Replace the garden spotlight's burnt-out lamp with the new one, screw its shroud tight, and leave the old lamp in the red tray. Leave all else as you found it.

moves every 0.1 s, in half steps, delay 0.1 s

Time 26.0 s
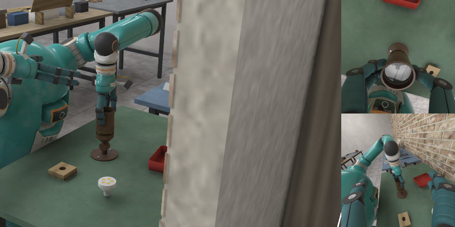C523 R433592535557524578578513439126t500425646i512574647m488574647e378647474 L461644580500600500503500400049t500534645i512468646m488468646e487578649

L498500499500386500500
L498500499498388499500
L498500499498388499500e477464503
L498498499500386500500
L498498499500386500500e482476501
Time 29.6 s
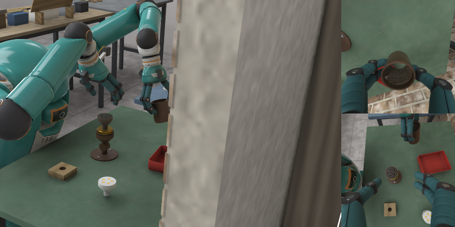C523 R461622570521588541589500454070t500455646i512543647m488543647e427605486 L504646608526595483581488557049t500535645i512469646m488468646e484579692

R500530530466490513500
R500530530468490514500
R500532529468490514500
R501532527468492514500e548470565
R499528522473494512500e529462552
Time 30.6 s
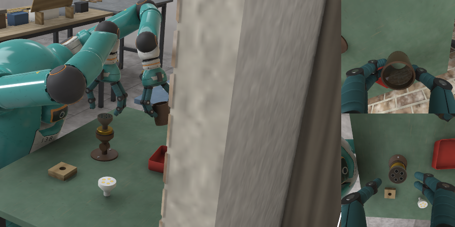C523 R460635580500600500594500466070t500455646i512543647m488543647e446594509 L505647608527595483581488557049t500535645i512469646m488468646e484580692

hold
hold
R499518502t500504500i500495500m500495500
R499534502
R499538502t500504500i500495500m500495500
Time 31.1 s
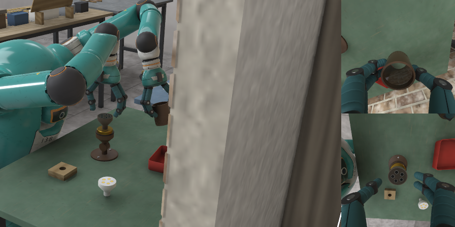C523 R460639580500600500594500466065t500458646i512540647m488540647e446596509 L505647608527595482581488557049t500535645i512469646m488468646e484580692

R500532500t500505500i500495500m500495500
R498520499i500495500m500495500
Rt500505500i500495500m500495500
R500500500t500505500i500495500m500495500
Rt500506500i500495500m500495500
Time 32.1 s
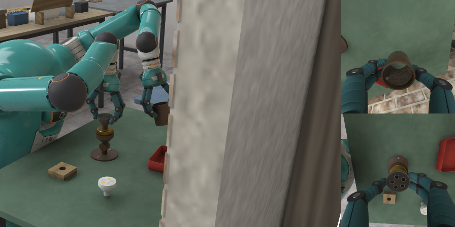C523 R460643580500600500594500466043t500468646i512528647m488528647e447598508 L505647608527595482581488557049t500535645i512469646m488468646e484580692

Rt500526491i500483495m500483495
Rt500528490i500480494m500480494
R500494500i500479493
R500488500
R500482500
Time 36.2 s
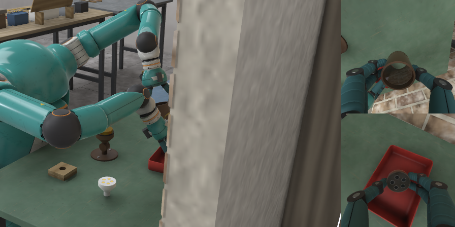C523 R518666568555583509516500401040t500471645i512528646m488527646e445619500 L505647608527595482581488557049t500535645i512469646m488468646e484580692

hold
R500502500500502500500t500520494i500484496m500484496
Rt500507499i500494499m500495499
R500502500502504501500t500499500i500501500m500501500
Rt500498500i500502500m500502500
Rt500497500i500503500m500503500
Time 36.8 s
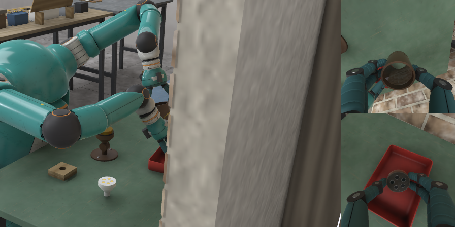C523 R518666568555583508514501401043t500469646i512529646m488529647e445619500 L505647608527595482581488557049t500535645i512469646m488468646e484580692

Rt500497500i500504500m500504500
R500498500t500488500i500512500m500512500
R500490500m500512500
R502482501t500492500
R502470501i500504500
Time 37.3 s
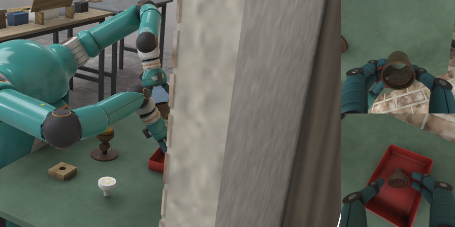C523 R518665568555583508514501401066t500458646i512540647m488540647e445618500 L505647608527595482581488557049t500535645i512469646m488468646e484580692

R499462497
R487456485499500506500
R471456472498500514500
R451464452497502521500
R435476434498502525500 Lt500478495m500518495
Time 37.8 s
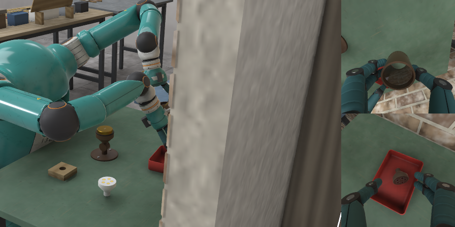C523 R514655564550587507513501401069t500456646i512543647m488543647e441612497 L505647608527595482581488557049t500535645i512469646m488468646e484580692

R428486425498502525500
R425494423497502527500
R423496422497502527500e442482459
R423496422497500527500e440478463
R425496423497500527500
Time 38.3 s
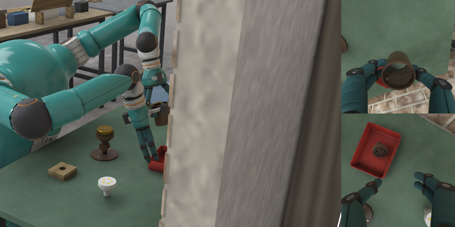C523 R494652543529596504511501401069t500456646i512543647m488543647e426606485 L505646608527595482581488557049t500535645i512469646m488468646e484579692

R425500423496502529500
R426502426495502526500
R430510430495502526500
R444520444497502523500
R462528461499502517500
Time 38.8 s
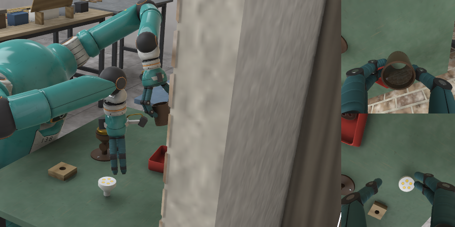C523 R474653524506600501510500400069t500456646i512543647m488543647e411605478 L505647608527595482581488557049t500535645i512469646m488468646e484580692

R480520480
R494506493498500504500
R500500500
hold
R500504500t500504500i500496500m500496500
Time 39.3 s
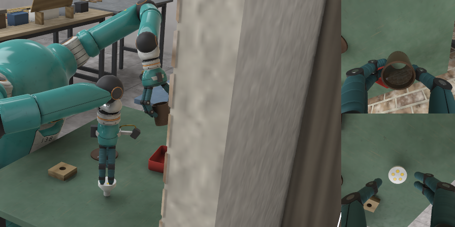C523 R471657520500600500510500400069t500456646i512543647m488543647e410606477 L505647608527595482581488557049t500535645i512469646m488468646e484580692

R499518502t500505500i500495500m500495500
R501536503t500505500i500495500m500495500
R501540503t500505500i500495500m500495500
R500534500t500505500i500495500m500495500
R500520500t500505500i500495500m500495500
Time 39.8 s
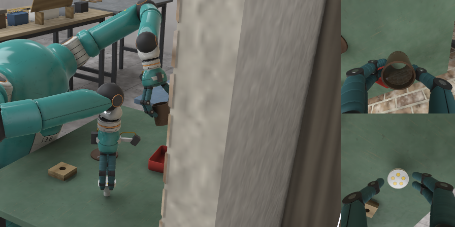C523 R471664520500600500510500400057t500462646i512537647m488537647e410609477 L505647608527595482581488557049t500535645i512469646m488468646e484580692

Rt500505500i500495500m500495500
Rt500505500i500495500m500495500
Rt500505500i500495500m500495500
Rt500505500i500495500m500495500
Rt500501500i500499500m500498500
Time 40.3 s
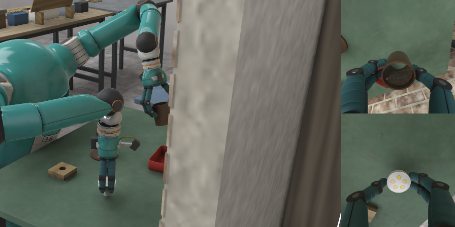C523 R471665520500600500510500400044t500469646i512530647m488530647e410609477 L505647608527595482581488557049t500535645i512469646m488468646e484579692

Rt500510497i500493498m500493498
Rt500520493i500486496m500486496
Rt500527490i500480494m500480494
Rm500480494
R500498500i500479494m500479494 L498500499
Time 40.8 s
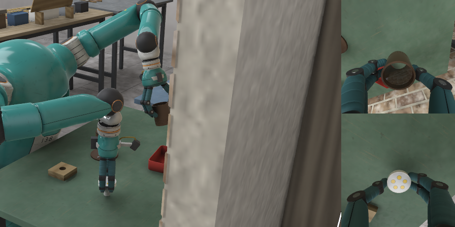C523 R471665520500600500510500400040t500472645i512529646m488529646e410609477 L505647608527595482581488557049t500535645i512469646m488468646e484580692

R500490500 L487504494494500499500
R500480500 L473508486486502498500
R500464500e498478504 L461510479478502495500
R499452502e500476504 L452514475475504493500
R497446516499494493500 L449516473472504494500
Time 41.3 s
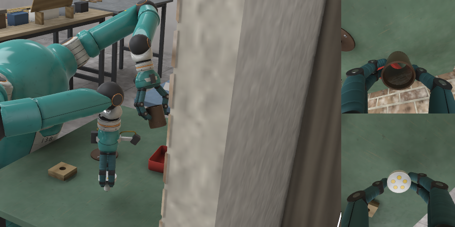C523 R471658520500600500509500400040t500472645i512529646m488529646e410606477 L497649604530590469582493557049t500535645i512469646m488468646e483581695

R494446534497488488500 L451514472472504494500
R489450559497482483500 L458512477477502497500
R485456579495480481500 L468510484484502497500
R482466590496480479500 L482504492490502498500
R481472597496478479500
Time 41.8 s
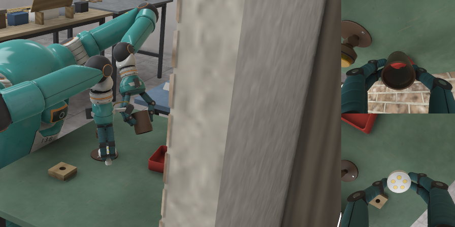C523 R468646537516599497524493403040t500472645i512529646m488529646e413601480 L488652598532582453583500556049t500535645i512469646m488468646e484584696

R484476596498478486500e551478529 L500500500
R486476590498478495500
R487478584497476507500
R488478582496476520500
R489480578496476524500
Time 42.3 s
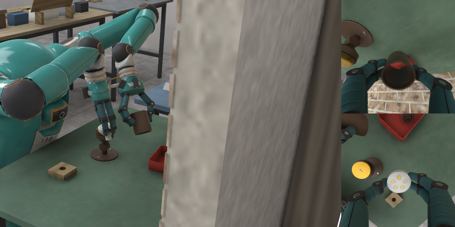C523 R464639561517599498544491411040t500472645i512529646m488529646e431596492 L488652598532582452583500556049t500535645i512469646m488468646e484584696

R489484578498478525500
R491494575497482521500e561490569
R491504570498486514500e550492564
R493516551499492508500e533498543
R494522533
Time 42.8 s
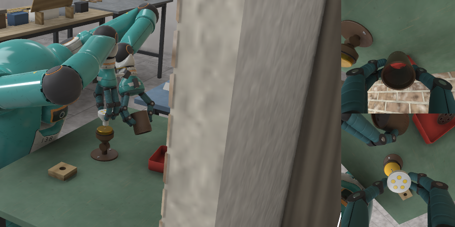C523 R461639579501600496558496419040t500472645i512529646m488529646e446594509 L488652598532582452583500556049t500535645i512469646m488468646e484584696

R496516514502500501500
hold
hold
hold
R502500501500520500500
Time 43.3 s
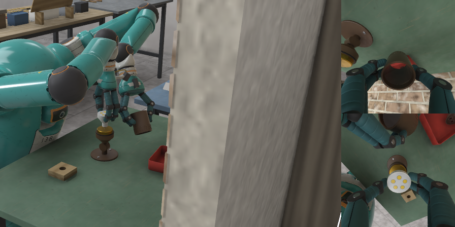C523 R460641581501600497558497419040t500472645i512529646m488529646e447594510 L488652598532582452583500556049t500535645i512469646m488468646e484584696

R502500501500544500500
R502500501500568500500
R503500499500584500500
R503500499500592500500e487474499
R500498500499590497500
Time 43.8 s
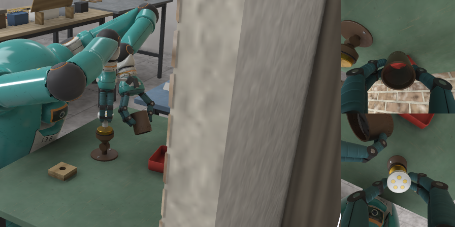C523 R461641581498600497499497400040t500472645i512529646m488529646e445590510 L488652598532582452583500556049t500535645i512469646m488468646e484584696

R500498500499572497500
R500500500500550500500
R501500498500526500500
R500500500500508500500
hold
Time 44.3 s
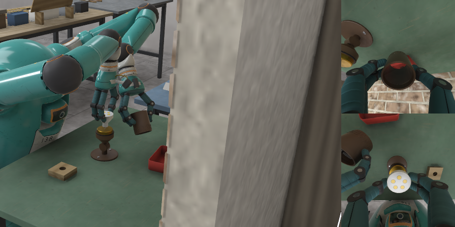C523 R461641581498600498460497408040t500472645i512529646m488529646e444588510 L488652598532582452583500556049t500535645i512469646m488468646e484584696

hold
hold
R499500502
R498502504
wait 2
R500502500
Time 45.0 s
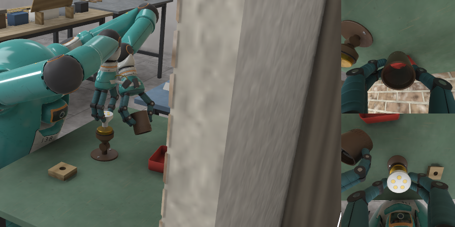C523 R460642581498600498460497408040t500472645i512529646m488529646e444588510 L488652598532582452583500556049t500535645i512469646m488468646e484584696

R500506500
R498510499
R498510499
R500512500
R500516500
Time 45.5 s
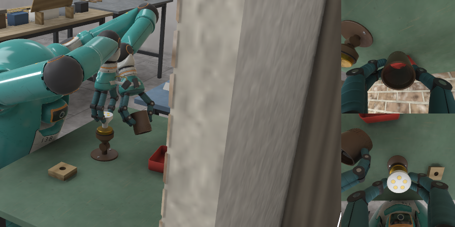C523 R460642581498600498460497408040t500472645i512529646m488529646e444588510 L488652598532582452583500556049t500535645i512469646m488468646e484584696

R500518500
R500520500
R498522499
R500500500
hold
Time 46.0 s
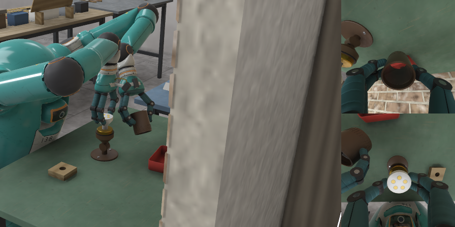C523 R460644581499600498460497408040t500472645i512529646m488529646e444589510 L488652598532582452583500556049t500535645i512469646m488468646e484584696

hold
hold
L500500500
hold
hold
R500500500
R500498500
R500496500
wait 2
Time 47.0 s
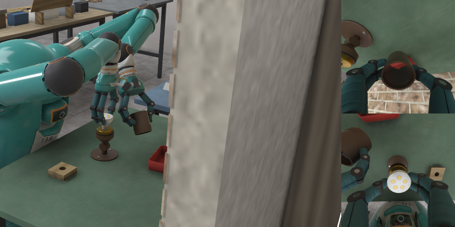C523 R460644581498600498460497408042t500471645i512530646m488530646e445589510 L488652598532582452583500556049t500535645i512469646m488468646e484584696

R500498500t500518494i500486496m500486496
R500500500t500505499i500496499m500496499
Rt500499500i500501500m500501500
Rt500498500i500502500m500502500
Rt500497500i500503500m500503500
Rt500496500i500504500m500504500
R500492500t500489500i500510500m500510500
R498484499
R498472499i500506500m500506500
R499462497 L500496500502500501500
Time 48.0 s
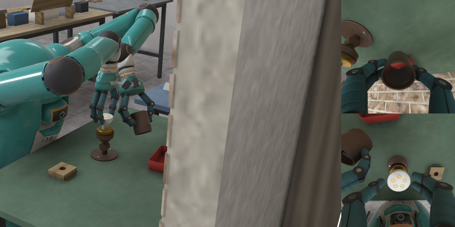C523 R460641581498600498460497408063t500459645i512540646m488540647e444587510 L488652598532582452583500556049t500535645i512469646m488468646e484584696

R497458483499500497500 L498476499507496505500
R490460463499500493500 L496450494511492509500
R481466435498500490500 L491428490519488517500
R473474414497500488500 L487414485523486521500
R469484401496500485500e414500423 L469414475525486522500e484440436
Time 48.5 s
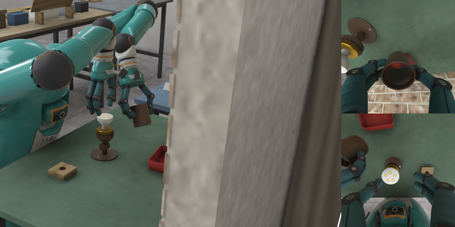C523 R458631571504600497460498408066t500458645i512541646m488541647e433584500 L486640597527589463579502561049t500535645i512469646m488468646e482576690

R470488399496500485500e402504424 L452424466525486522500
R470490399497500488500e397512431 L436448456525486522500
R470490399497500488500e390520436 L426474450525484522500
R471490402495500487500e386520447 L424494449526484520500
R471490406495500487500e384520460 L431506452522486519500
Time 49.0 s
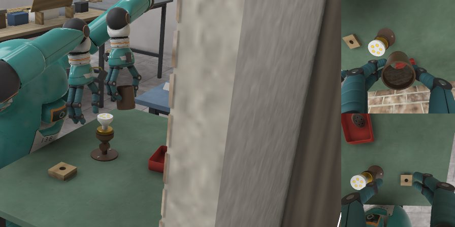C523 R450628544517598494460501408066t500458645i512541646m488541647e404588481 L470626587510599488570502572049t500535645i512469646m488468646e478563664

R478492422496500489500e398516473 L450514465517490516500
R484494443496500494500 L468518479512494512500
R491496470499500497500 L486514492506496507500
hold
L502500501
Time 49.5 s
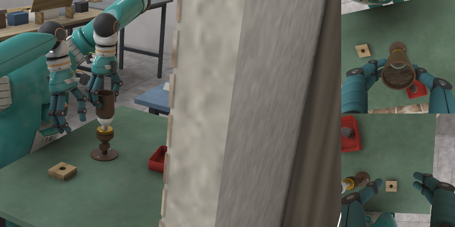C523 R446626528525597492460502408066t500458645i512541646m488541647e387591477 L460630580500600500564500577049t500535645i512469646m488468646e478563652

hold
hold
L501504498
L501508498
L501508498
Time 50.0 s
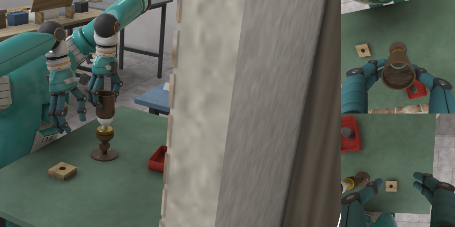C523 R446626528524597492460502408066t500458645i512541646m488541647e387591477 L460630580500600500564500577049t500535645i512469646m488468646e478564652

L500508500
L500508500
L500506500
hold
hold
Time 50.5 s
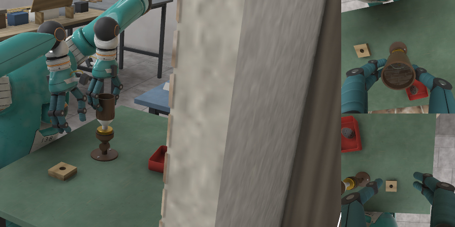C523 R446626529524597492460502408066t500458645i512541646m488541647e387591477 L460632580500600500564500577049t500535645i512469646m488468646e478564652

L500500500
hold
L500502500
L500514500
L500526500
L500534500
L500536500
